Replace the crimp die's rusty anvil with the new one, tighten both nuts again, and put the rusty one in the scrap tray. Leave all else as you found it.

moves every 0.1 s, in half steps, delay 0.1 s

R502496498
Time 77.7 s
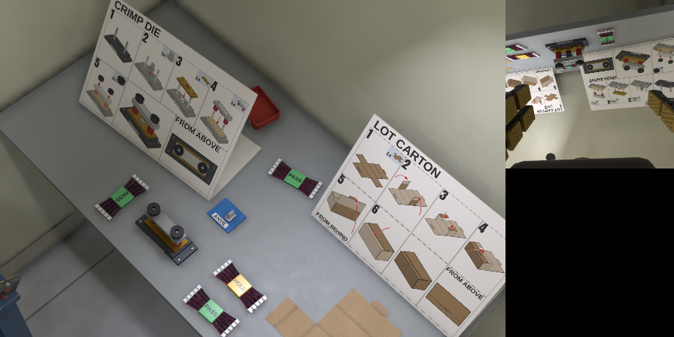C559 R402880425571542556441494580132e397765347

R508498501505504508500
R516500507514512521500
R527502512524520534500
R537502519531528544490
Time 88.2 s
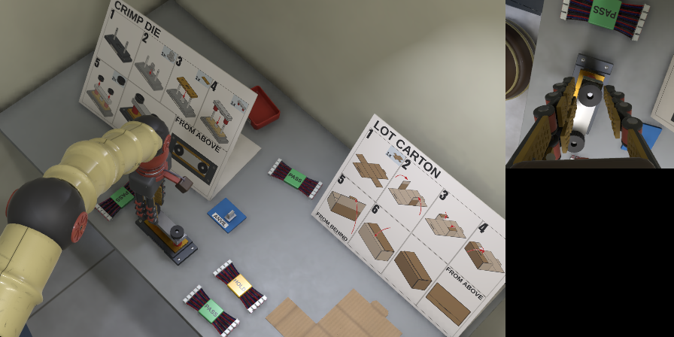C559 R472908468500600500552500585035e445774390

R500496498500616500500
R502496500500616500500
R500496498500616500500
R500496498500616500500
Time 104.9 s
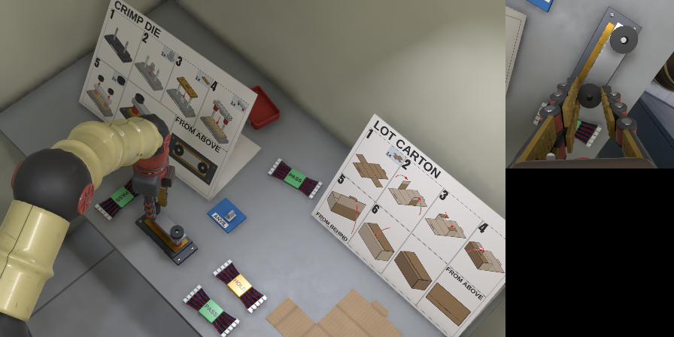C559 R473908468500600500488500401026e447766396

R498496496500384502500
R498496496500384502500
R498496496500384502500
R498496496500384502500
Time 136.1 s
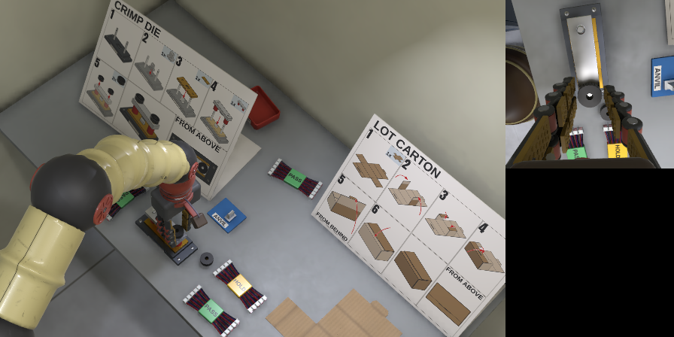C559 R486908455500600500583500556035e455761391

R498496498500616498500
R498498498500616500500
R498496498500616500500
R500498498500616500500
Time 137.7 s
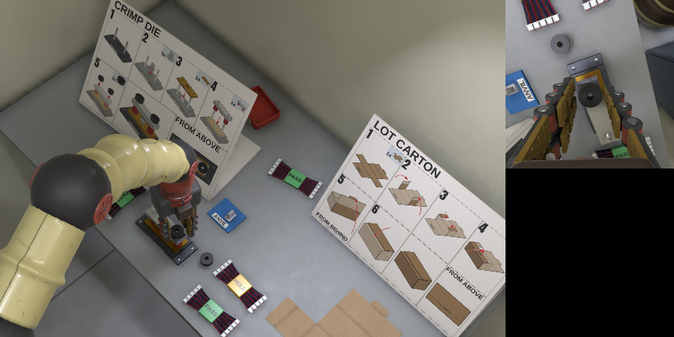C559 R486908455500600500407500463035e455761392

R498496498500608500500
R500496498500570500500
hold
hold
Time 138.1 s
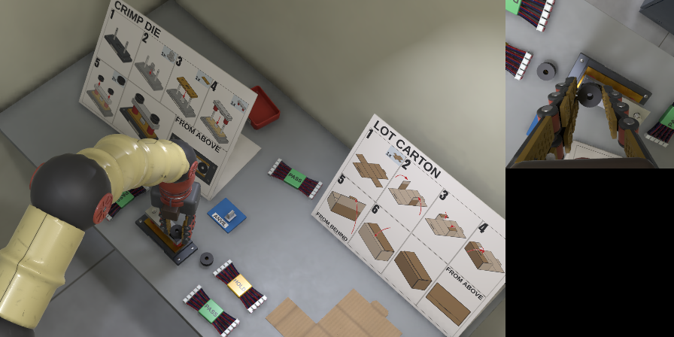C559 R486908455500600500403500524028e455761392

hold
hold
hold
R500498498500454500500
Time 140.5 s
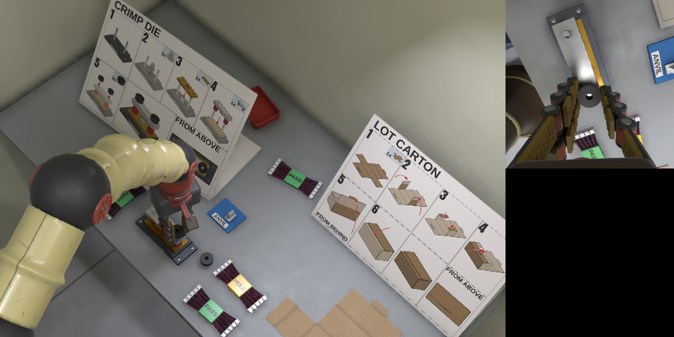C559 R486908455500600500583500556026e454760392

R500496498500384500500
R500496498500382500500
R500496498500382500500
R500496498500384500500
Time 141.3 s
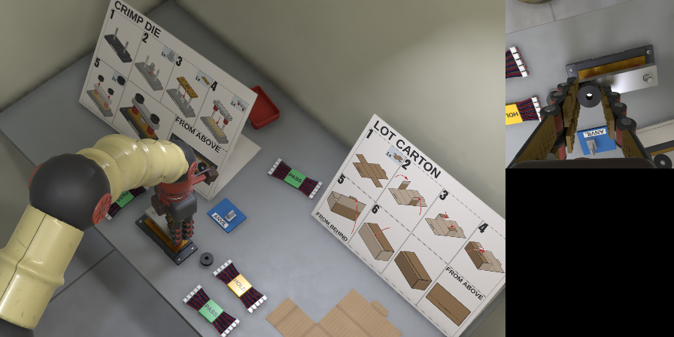C559 R486908455500600500436500577027e454760391

R500496498500480500500
R500498498500542500500
R498498498500590500500
R498498498500612500500
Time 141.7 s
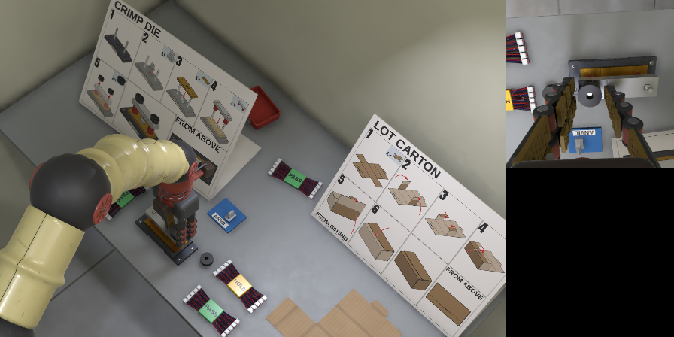C559 R486908455500600500436500577036e454760391

R498496498500616500500
R500496498500616500500
R500496498500616500500
R500498498500616500500
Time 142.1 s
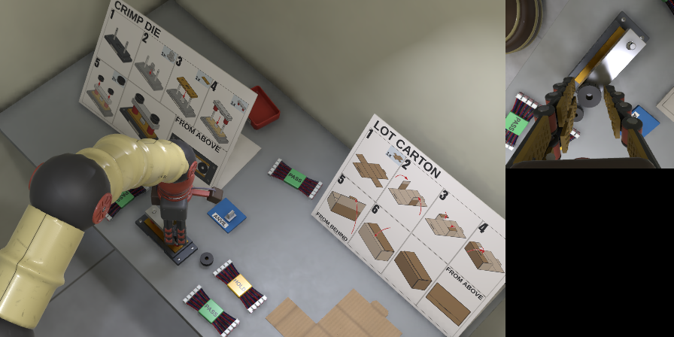C559 R486908455500600500514500599035e454760391

R500498498500616500500
R500496498500616500500
R500496498500616500500
R500496498500616500500
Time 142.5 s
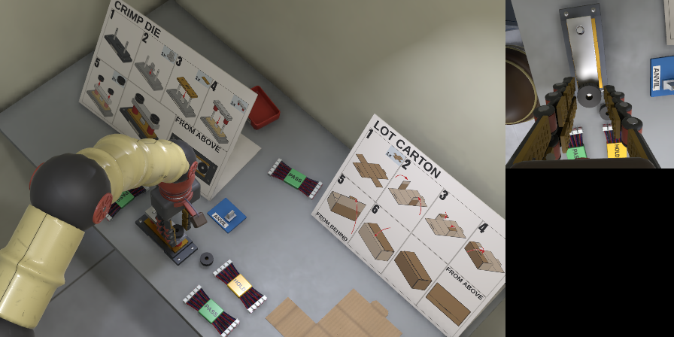C559 R486908455500600500583500556035e455760391

R498498498500616500500
R498498498500616500500
R498496498500616500500
R500496498500616500500
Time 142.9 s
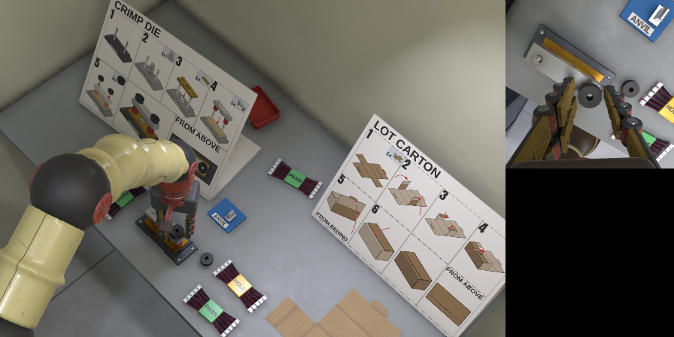C559 R486908455500600500597500475035e454760392

R500496498500616500500
R500498498500616500500
R500496498500616500500
R500496498500616500500
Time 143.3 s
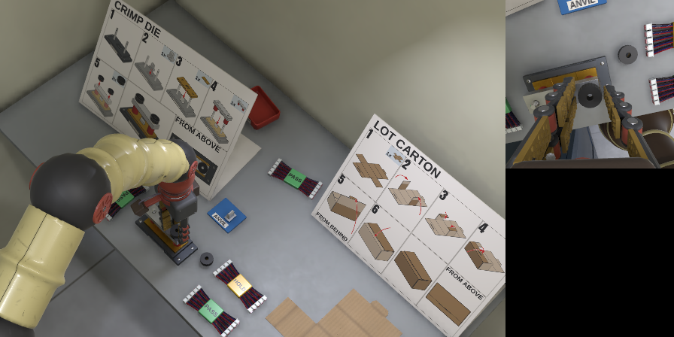C559 R486908455500600500547500412035e455760392

R500496498500616500500
R498498498500616500500
R498498498500616500500
R498496498500616498500
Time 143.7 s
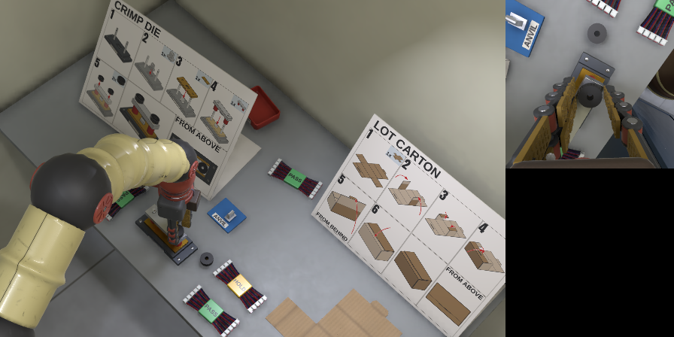C559 R486908455500600500465500406035e455760392

R500496498500616498500
R500496498500616500500
R500498498500616500481
R500498498500616500500
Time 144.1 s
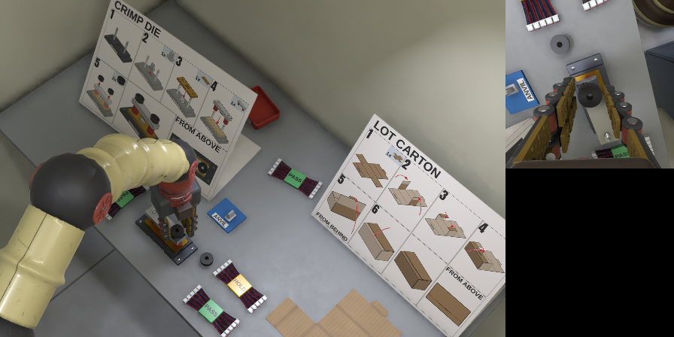C559 R486908455500600500407500463035e455760392

R498496498500608498500
R498496498500570498500
hold
R500496500502504500500
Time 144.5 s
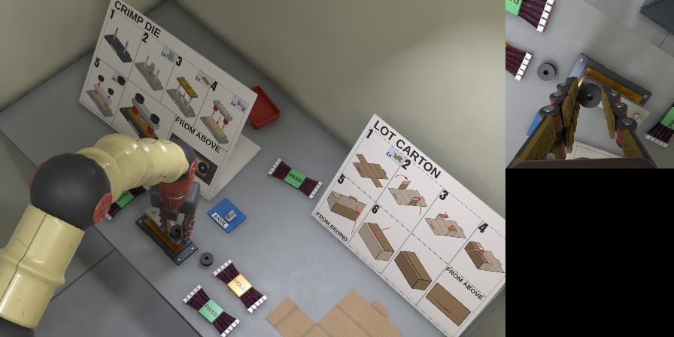C559 R486908455500600500403500524027e454760392

hold
hold
hold
R500496500500454500500
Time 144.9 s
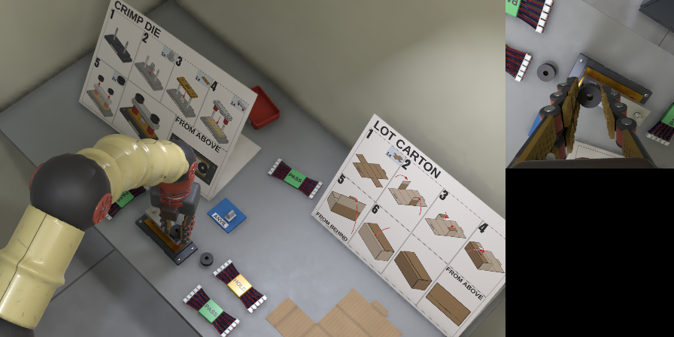C559 R486908455500600500403500524026e455760392

R500496500500408500500
R500496500500386500500
R500496500500384500500
R500496500500384500500
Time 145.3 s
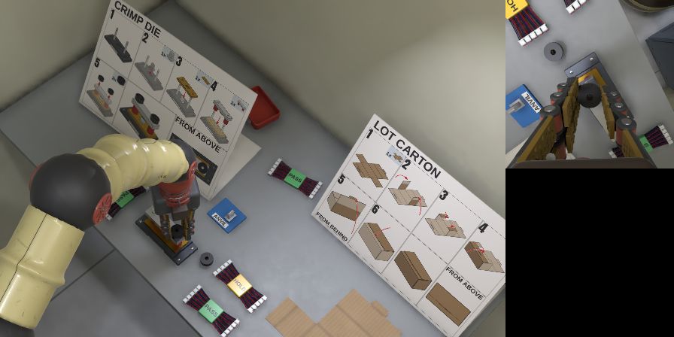C559 R486908455500600500407500464026e454760392

R500496500500384500500
R500496500500384502500
R500496500500384502500
R500496500500384500500
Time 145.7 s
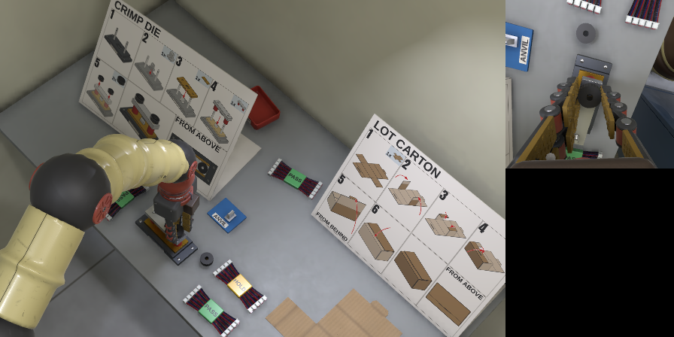C559 R486908455500600500464500407026e454760392

R500496500500384500500
R500496500500384502500
R500496500500384500500
R500496498500384500500
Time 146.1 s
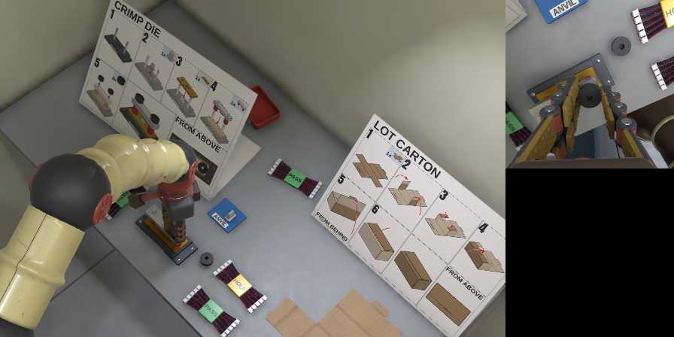C559 R486908455500600500544500410026e455760392

R500496498500382500500
R500496498500384500500
R500496498500384500500
R500496498500386500500
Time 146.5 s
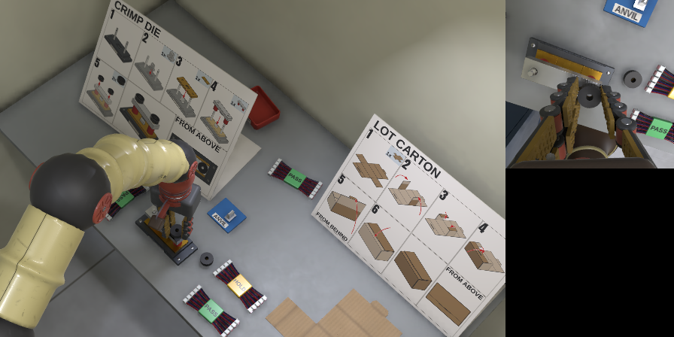C559 R486908455500600500596500472026e455760391

R500496498500386500500
R500496498500386500500
R500496498500384500500
R500496498500384500500
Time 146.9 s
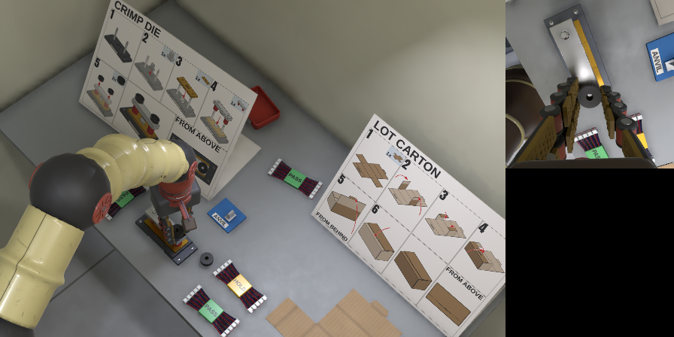C559 R486908455500600500586500552026e455760391

R500494498500392500500
R500492498500432500500
R500490498500474500500
R500492498
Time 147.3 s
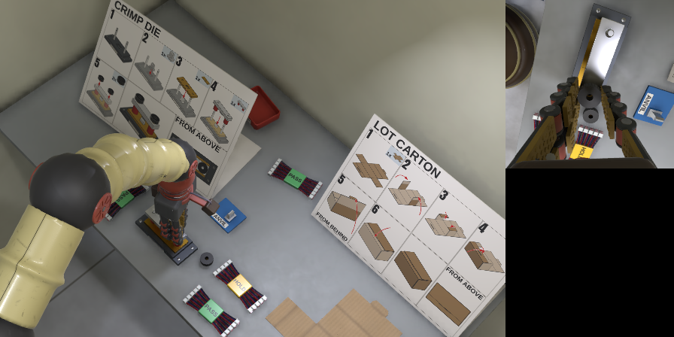C559 R486907455500600500540500592026e454760391

hold
hold
R500488498
R500482498
R500478494500506500500
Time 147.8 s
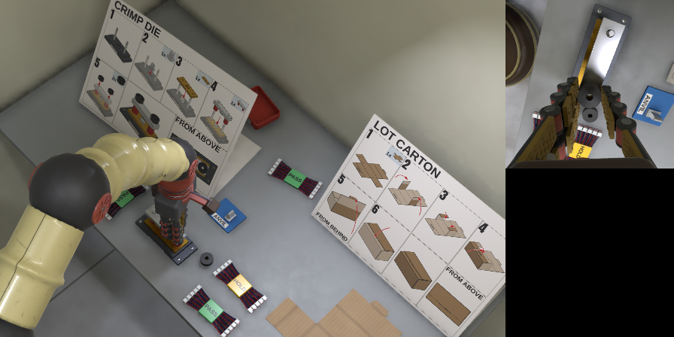C559 R486906455500600500540500592026e454759391

R503482486500516500500
R508500473500534500500
R511522459500550500500
R516538451500562500500
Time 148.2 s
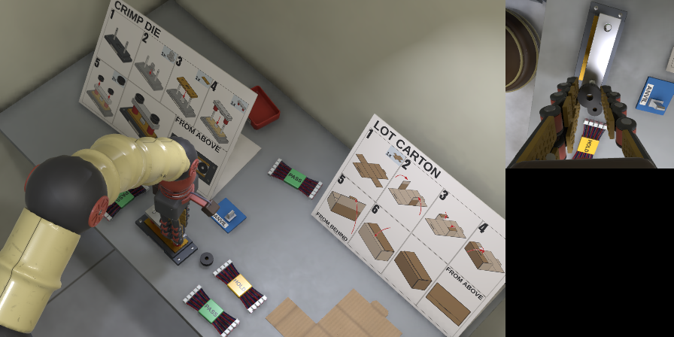C559 R487904452500600500551500586026e454757388

R516544451500566500500
R513546453500568500500
R513548459500566498500
R510546467500560498500
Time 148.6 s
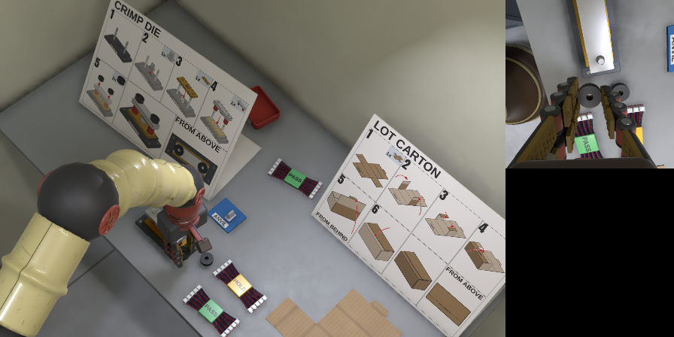C559 R490913443500600500584500554026e458760388

R506542474500552500500
R503532482500538500500
R501524492500524500500
R500516496500512500500
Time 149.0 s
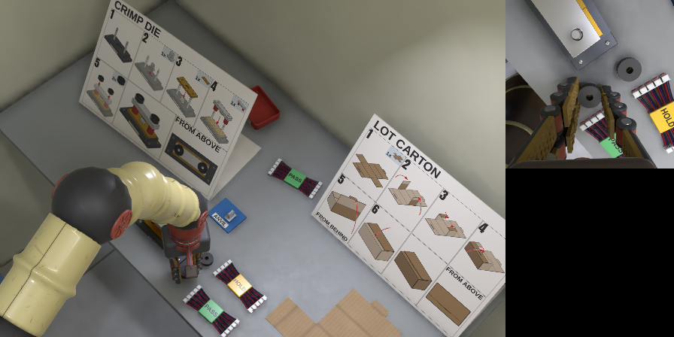C559 R492923437500600500598500520026e462765389

R498512498500504500516
hold
hold
hold
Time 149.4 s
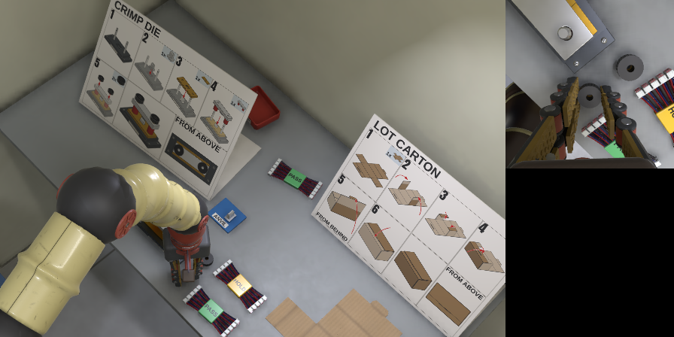C559 R492925437500600500599500514027e463767390

hold
hold
hold
hold
R498490498
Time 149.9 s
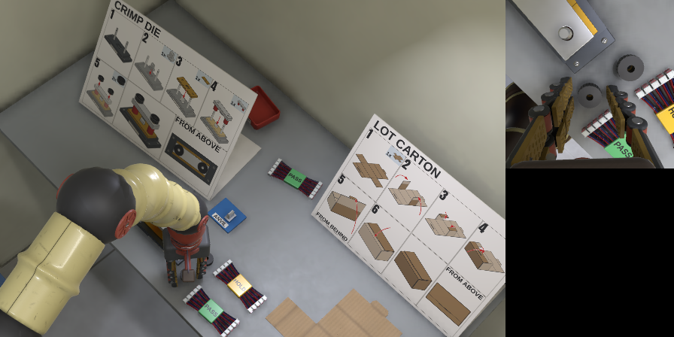C559 R492926437500600500599500514042e463767390

R498480498
R498470500502504498500
R496466500504510496512
R486464505507522492500
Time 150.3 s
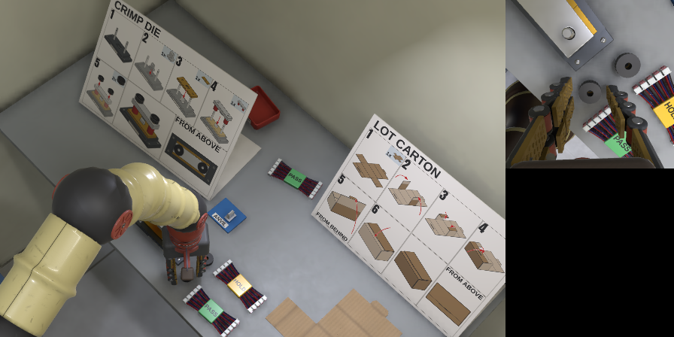C559 R492922437500600501599499513042e462765389

R473464510511532491530
R465468517515536489500
R464470521515538491540
R468474526517538491540
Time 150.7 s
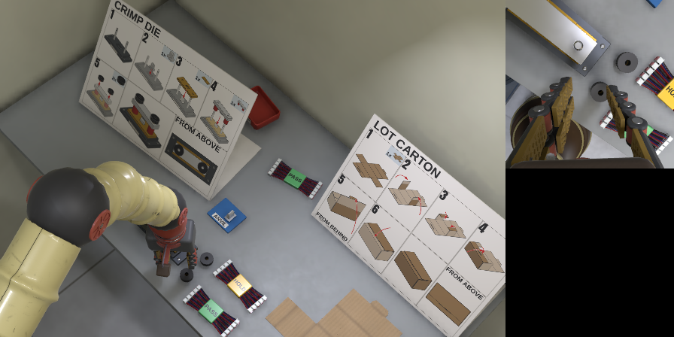C559 R486915440509599509599492490042e455759385

R470478530517536493540
R473480534519536493540
R479480541518538495540
R483480547522540496540
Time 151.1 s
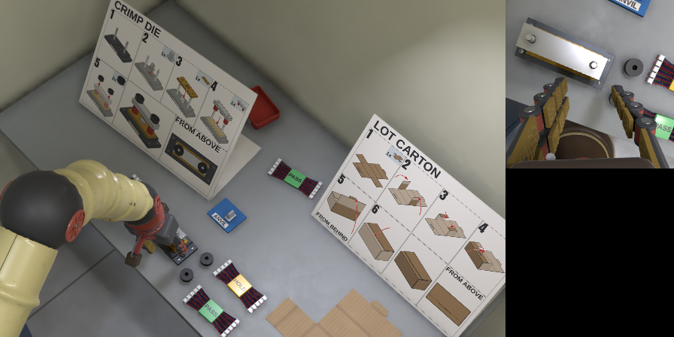C559 R480911447517597517592490463059e447756382

R488482553526544496540
R496488554526542496540
R502496548524538498534
R505510534518526499500
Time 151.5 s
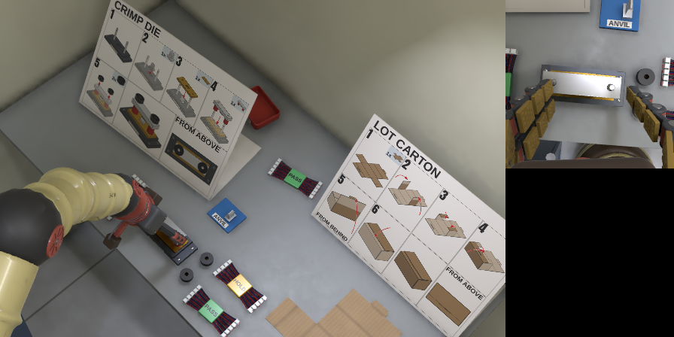C559 R478908458527592527577496436095e440762378

R503526512510514499500
R502528500
R502522496502500500475
R502516494
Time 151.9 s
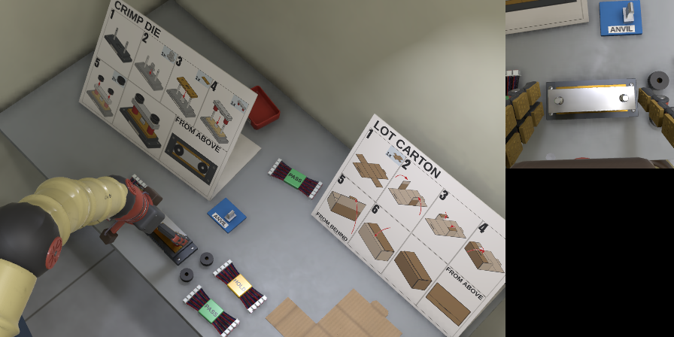C559 R479914462530591530571500429115e438770377

R500512496
R500504498
hold
hold
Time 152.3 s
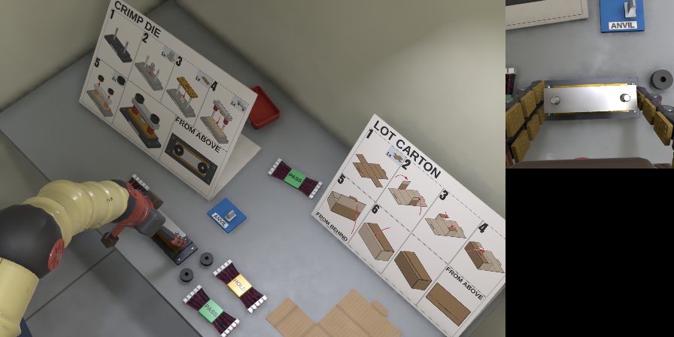C559 R479916462530591530571500430104e438772377

hold
hold
hold
R502498498
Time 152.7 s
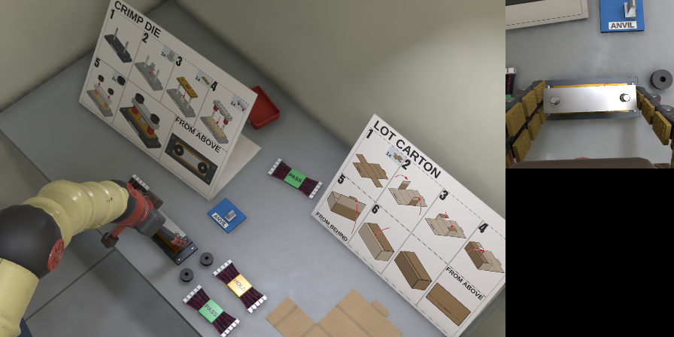C559 R479916462530591530571500430103e438772377

hold
hold
R502492498
R502482498
R502470498
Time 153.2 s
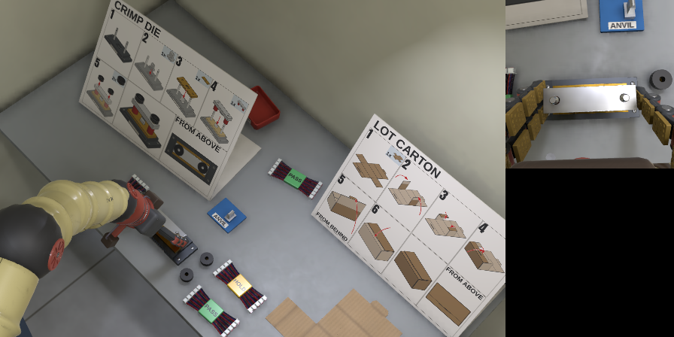C559 R479916461530591530571500430103e438772377

R500462498
R500458498e497482490
R500458498
R500454498
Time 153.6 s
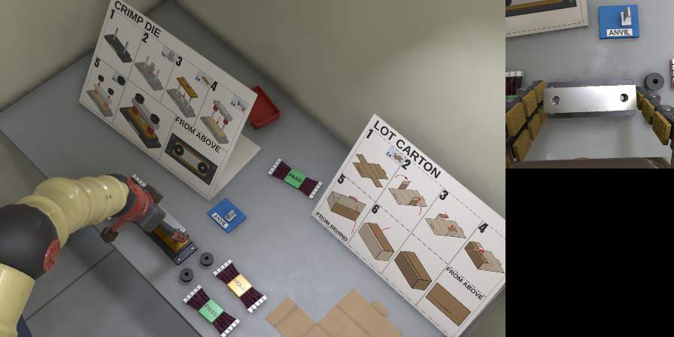C559 R479909462530591530571500430103e438768375

R500454498
R500456498
R502462500
R511480509
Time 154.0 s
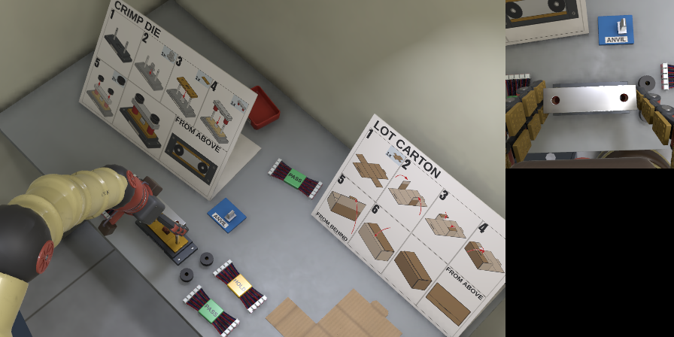C559 R479901461530591530571500430103e437762372

R521508518
R532538528
R538558535
R536562533
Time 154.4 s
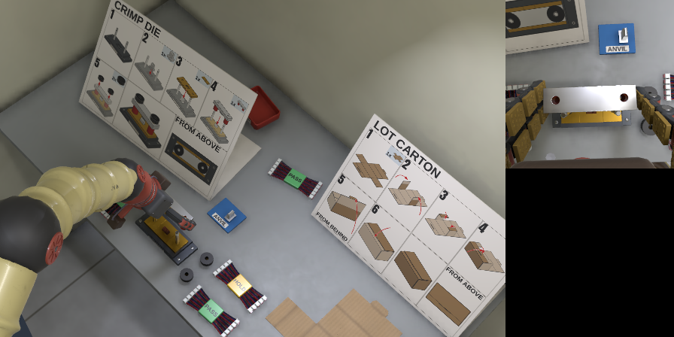C559 R484905466529591529571500429103e439764376

R530554526
R523544520
R517536515
R511530509
